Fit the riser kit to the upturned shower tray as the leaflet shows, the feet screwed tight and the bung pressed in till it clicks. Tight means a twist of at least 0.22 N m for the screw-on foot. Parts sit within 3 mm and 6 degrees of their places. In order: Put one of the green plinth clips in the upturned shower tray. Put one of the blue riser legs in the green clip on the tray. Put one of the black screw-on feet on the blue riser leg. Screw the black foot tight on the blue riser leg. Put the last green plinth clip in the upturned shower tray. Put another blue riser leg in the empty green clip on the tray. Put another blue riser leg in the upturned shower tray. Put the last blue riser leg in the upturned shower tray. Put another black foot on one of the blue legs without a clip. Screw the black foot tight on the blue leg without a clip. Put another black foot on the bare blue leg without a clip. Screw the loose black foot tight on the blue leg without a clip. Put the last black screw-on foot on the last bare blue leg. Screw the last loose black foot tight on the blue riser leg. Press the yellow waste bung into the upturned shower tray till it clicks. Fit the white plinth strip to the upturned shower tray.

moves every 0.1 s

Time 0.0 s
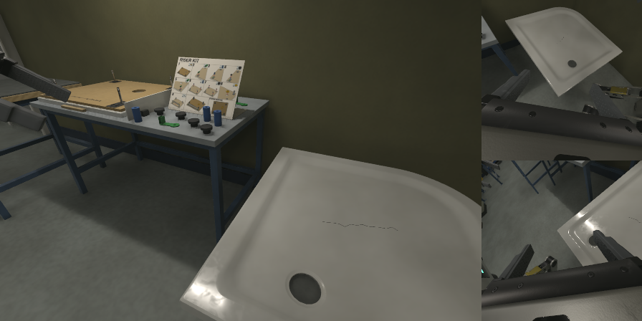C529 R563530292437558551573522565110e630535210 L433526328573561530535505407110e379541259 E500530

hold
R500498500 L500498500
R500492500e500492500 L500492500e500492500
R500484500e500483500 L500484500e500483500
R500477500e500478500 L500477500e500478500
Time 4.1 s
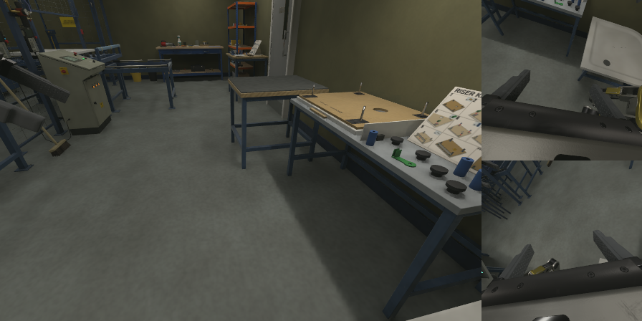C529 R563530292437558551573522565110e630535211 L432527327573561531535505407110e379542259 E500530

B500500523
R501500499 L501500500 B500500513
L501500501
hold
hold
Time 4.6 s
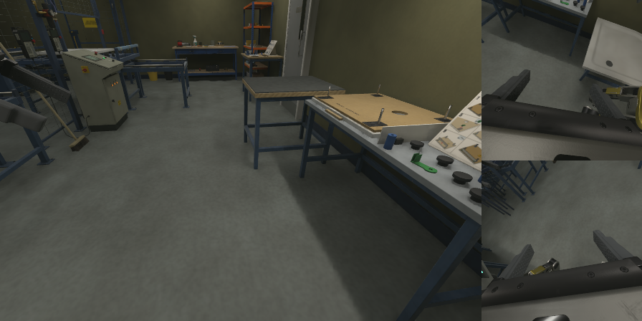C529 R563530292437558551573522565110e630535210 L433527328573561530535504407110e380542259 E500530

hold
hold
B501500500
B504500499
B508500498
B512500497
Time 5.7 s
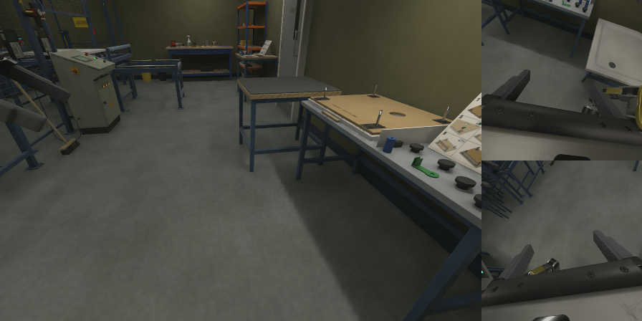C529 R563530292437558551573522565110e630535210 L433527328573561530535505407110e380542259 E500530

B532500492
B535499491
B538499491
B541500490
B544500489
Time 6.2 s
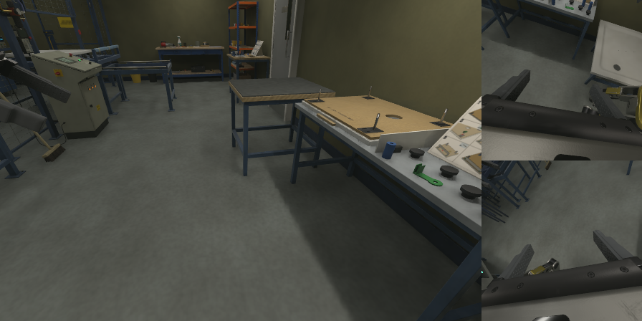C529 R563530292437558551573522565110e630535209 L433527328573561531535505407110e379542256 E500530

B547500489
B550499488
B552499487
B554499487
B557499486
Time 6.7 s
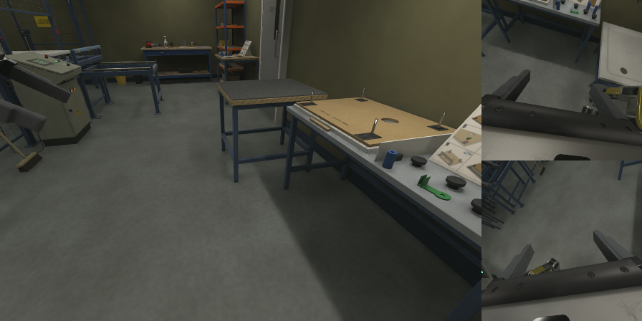C529 R563530292437558551573522565110e630535210 L433527328573562530535505407110e380542259 E500530

B559499485
B562500485
B564500485
B565499484
B567498483
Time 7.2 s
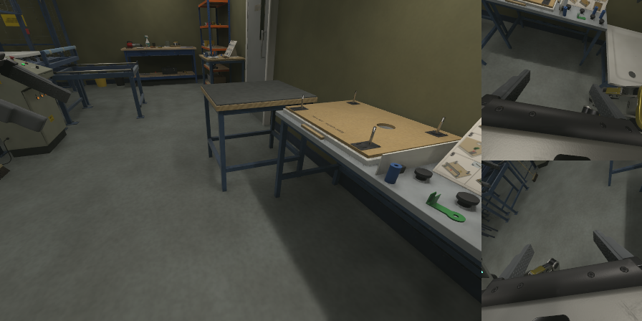C529 R563530292437558551573522565110e630535207 L433527328573561530535504407110e379542255 E500530

B569499483
B570499483
B571499483
B572499483
B574499482
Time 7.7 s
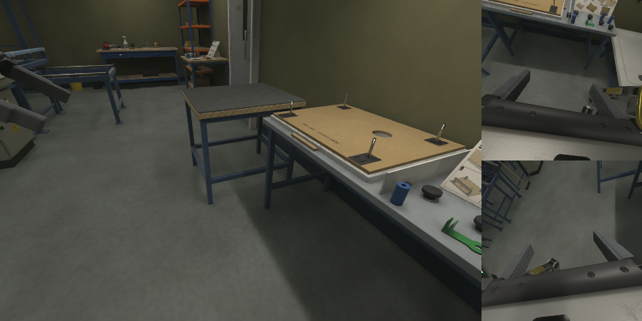C529 R563530292437558551573522565110e630535207 L433527328573562530535505407110e379542255 E500530

B575499482
B575499482
B575498481
B575498481
B576499481
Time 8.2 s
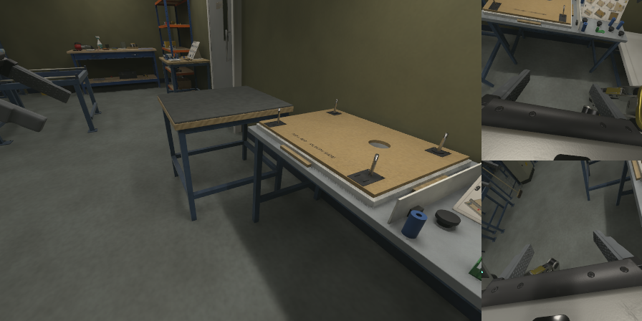C529 R563530292437558551573522565110e630535207 L433527328573562530535504407110e379542254 E500530

B576499482
B576499482
B575499482
B575499481
B574498482
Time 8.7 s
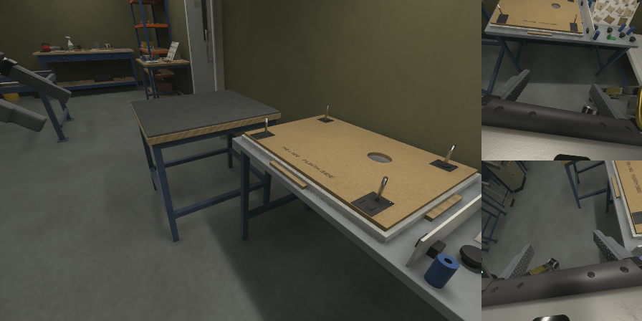C529 R563530292437558551573522565110e630535207 L433527328573561530535504407110e379542254 E500530

B574498482
B573499482
B571499482
B569499483
B568499484
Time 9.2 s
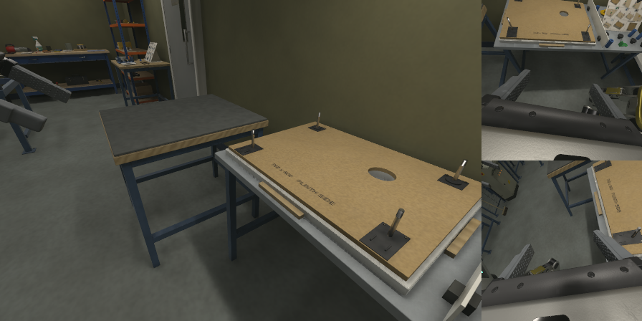C529 R563530292437558551573522565110e630535207 L433527328573562530535504407110e379542255 E500530

B567499484
B566499484
B564499484
B561499485
B559499486
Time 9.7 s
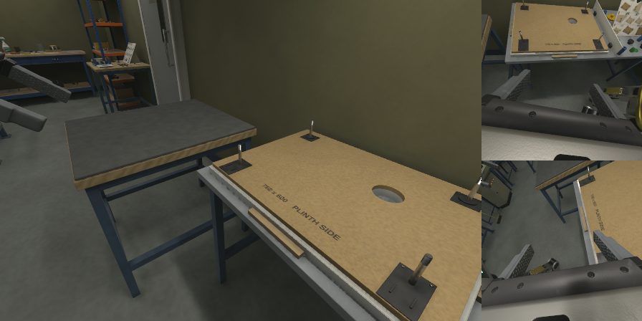C529 R563530292437558551573522565110e630535210 L433527328573562530535504407110e380542259 E500530

B557500486
B554500487
B551499487
B549499488
B547500489
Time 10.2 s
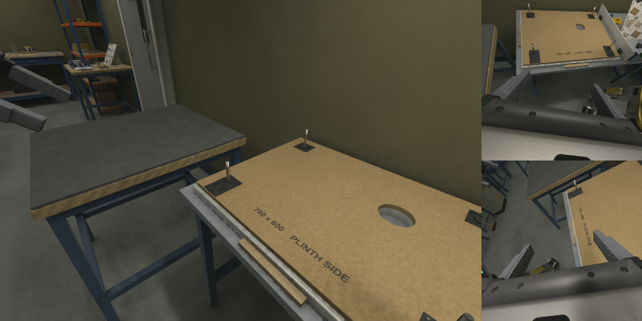C529 R563530292437558551573522565110e630535208 L433527328573562530535504407110e379542256 E500530

B544500489
B541500490
B537499491
B534499492
B531500492
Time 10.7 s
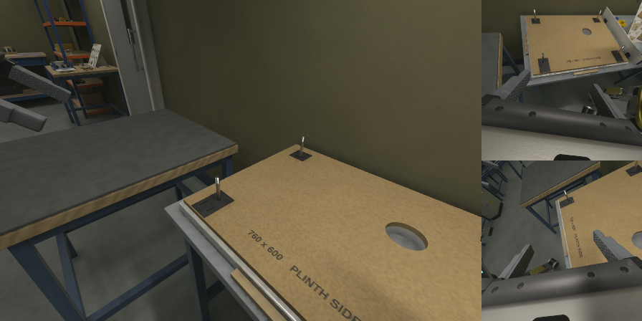C529 R563530292437558551573522565110e630535209 L433527328573562530535504407110e379542257 E500530

B528500493
B525500494
B522500495
B518500496
B514500496
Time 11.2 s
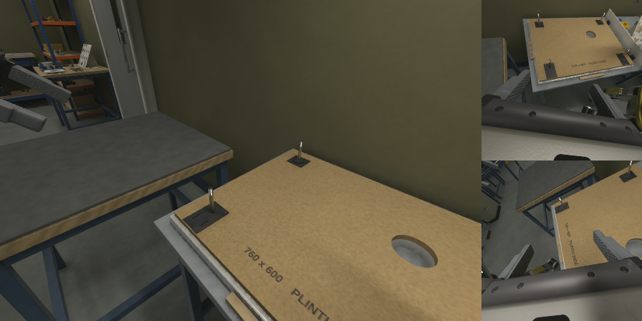C529 R563530292437558551573522565110e630535209 L433527328573562530535504407110e380542258 E500530

B511500497
B507500498
B504500499
hold
hold
hold
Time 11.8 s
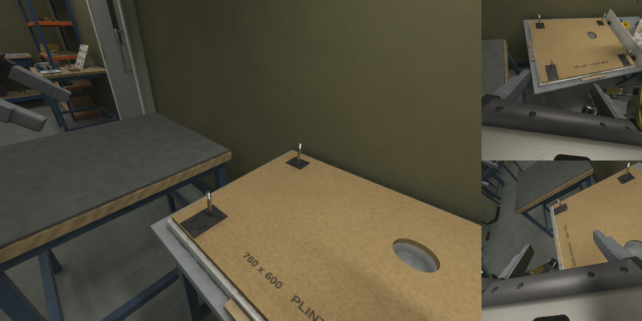C529 R563530292437558551573522565110e630535210 L433527328573561530535504407110e380542259 E500530

B500500498
B500500494
B500500488
B500500481
B500500474
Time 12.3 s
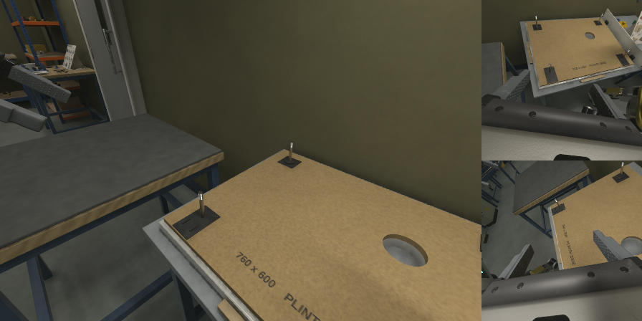C529 R563530292437558551573522565110e630535212 L433527328573561530535505407110e379542258 E500530

L501500500 B500500467
B500500461
R501500500 B500500456
B500500451
L500500501 B500500445
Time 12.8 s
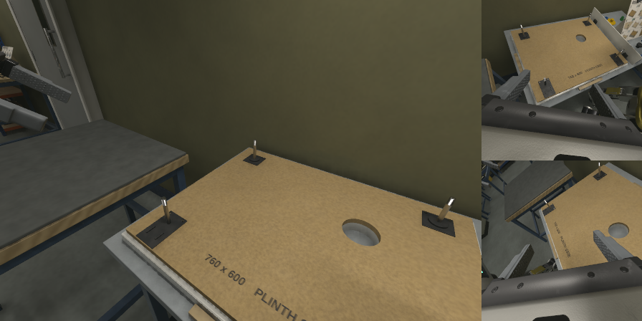C529 R564530292437558551573522565110e630535213 L433527328573561530535504407110e379542257 E500530

R500500499 B500500440
L501500500 B500500435
B500500431
B500500428
B500500425
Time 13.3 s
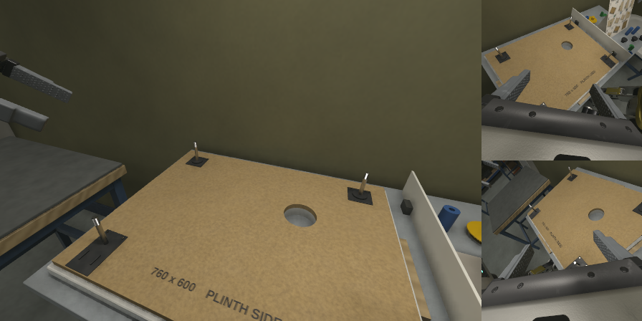C529 R563530291437558551573522565110e630535213 L433527328573562530535504407110e378542256 E500530

B500500422
B500500419
B500500418
B500500417
B500500416
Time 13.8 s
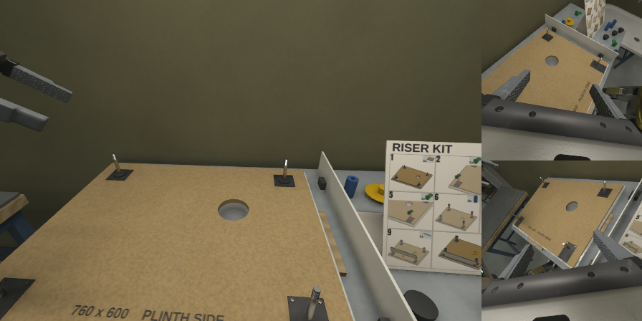C529 R563530291437558551573522565110e630535210 L433527328573562530535504406110e380542260 E500530

B500500416
B500500416
B500500417
B500500418
B500500421
